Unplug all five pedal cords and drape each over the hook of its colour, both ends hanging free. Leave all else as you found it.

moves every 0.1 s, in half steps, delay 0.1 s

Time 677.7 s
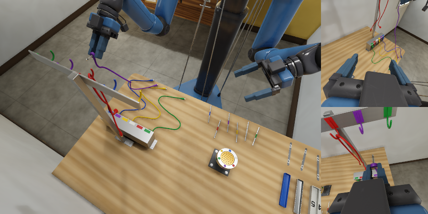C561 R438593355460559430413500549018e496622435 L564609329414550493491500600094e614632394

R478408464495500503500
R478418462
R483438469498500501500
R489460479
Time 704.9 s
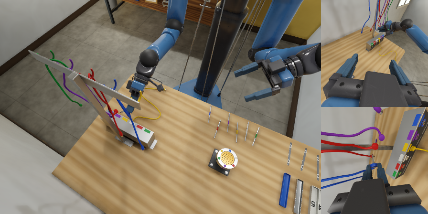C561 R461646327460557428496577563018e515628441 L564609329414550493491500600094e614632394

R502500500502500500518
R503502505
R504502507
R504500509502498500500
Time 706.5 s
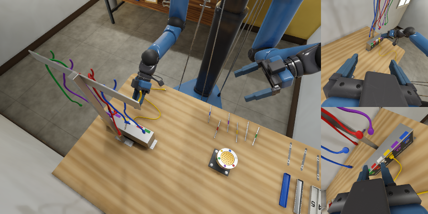C561 R464662341465564432449548571036e518632453 L564609329414550493491500600094e614632394

R483556512516478520500
R483556512516478520500
R485554511517478523500
R485554511517478523500
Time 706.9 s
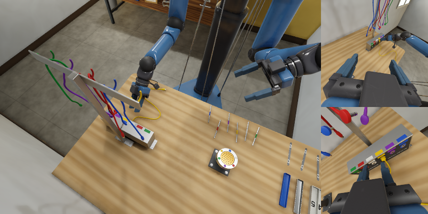C561 R460674343466567434430529566036e518632453 L564609329414550493491500600094e614632394

R485554511518478521500
R483554510516478520500
R484548508516478520500
R483542502514480518500
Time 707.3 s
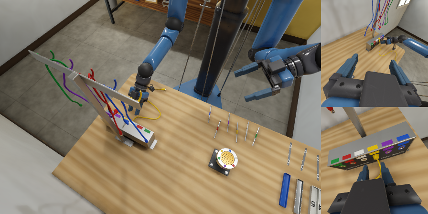C561 R457687345466570437417509555036e516631451 L564609329414550493491500600094e614632394

R481528485508488510500
R478516470503496505500
R481506469
R487502476
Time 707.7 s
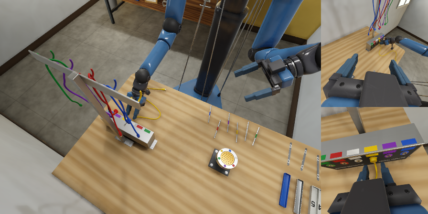C561 R452692341465570438412500548036e512629445 L564609329414550493491500600094e614632394

R493500486
R497498493
hold
hold
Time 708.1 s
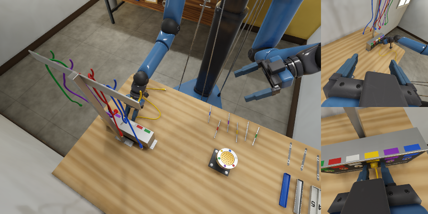C561 R451692338465571438413500548036e510628441 L564609329414550493491500600094e614632394

hold
R500500500500500500464
hold
hold
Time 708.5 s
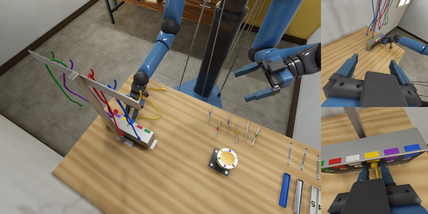C561 R451692338465571438413500548036e510628441 L564609329414550493491500600094e614632394

hold
hold
hold
hold
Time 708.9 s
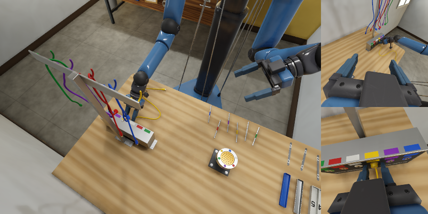C561 R451692338465571438413500548036e510628441 L564609329414550493491500600094e614632394

hold
hold
hold
hold
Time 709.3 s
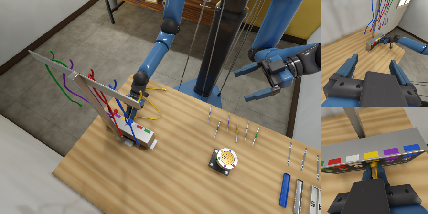C561 R451692338465571438413500549018e510628441 L564609329414550493491500600094e614632394

R506500510
R511498521
R523498542
R535496560
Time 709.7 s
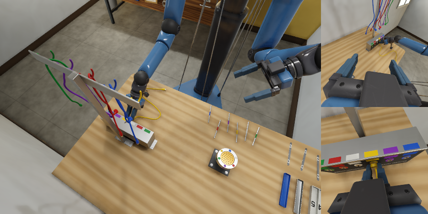C561 R451692340465570438413500548018e511628442 L564610329414550493491499600094e614632394

R538478564
R527450550
R517426523
R515412497
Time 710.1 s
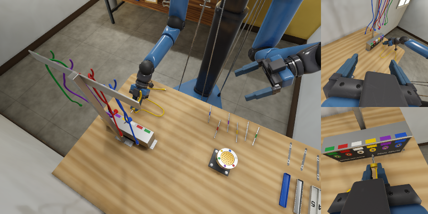C561 R458685352465570438413500548018e518632455 L565609330414550493491500600094e614632394

R523406481498500500500
R535406473496500501500
R543408473495500503500
R546408472495500503500
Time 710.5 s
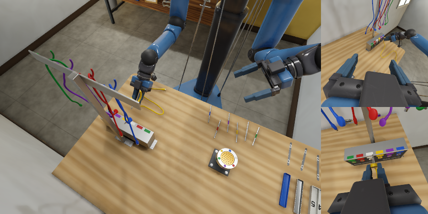C561 R464665347465569437413500549018e520632457 L564609329414550493491500600094e614632394

R544408471
R542410469498500501500
R542412469495500503500
R542412469495500503500
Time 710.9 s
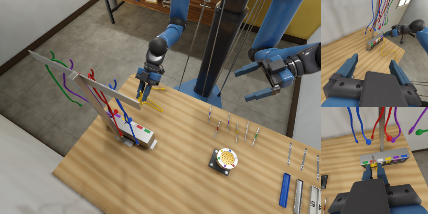C561 R474644341463567435413500549018e520631452 L564609329414550493491500600094e614632394

R544412469496500501500
R546410472496500501500
R544410471495500503500
R544410471495500503500
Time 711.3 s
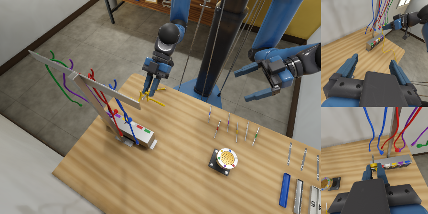C561 R484625334462564433413500549018e520629442 L564609329414550493491500600094e614632394

R544412469
R542410469498500501500
R536408467495500503500
R531408466495500503500
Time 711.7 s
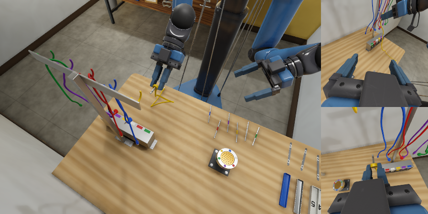C561 R493605327461561431413500549018e521624428 L564609329414550493491500600094e614632394

R521408462495500503500
R510406457495500503500
R496408454496498501500
R488412454496498501500
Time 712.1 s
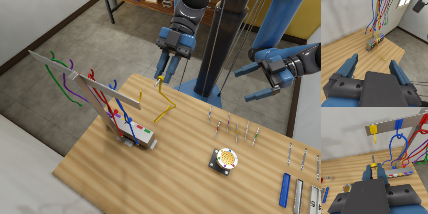C561 R497584318460558429413499549018e523614412 L564609329414550493491500600094e614632394

R484430463496500501500
R486450474
R493472486498500501500
hold
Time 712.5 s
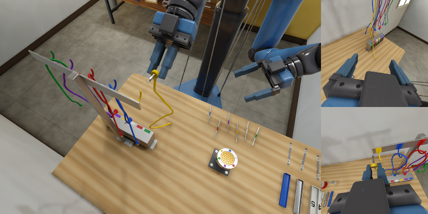C561 R494571311460556428413500549018e521603401 L564609329414550493491500600094e614632394

R500498502
hold
hold
R488500481
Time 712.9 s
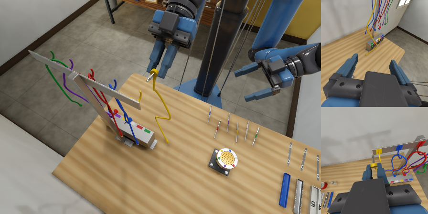C561 R494570311459556428413500549018e521602400 L564609329414550493491500600094e614632394

R477500460
R467500455499502498500
R460498462497504495500
R452498487494506490500
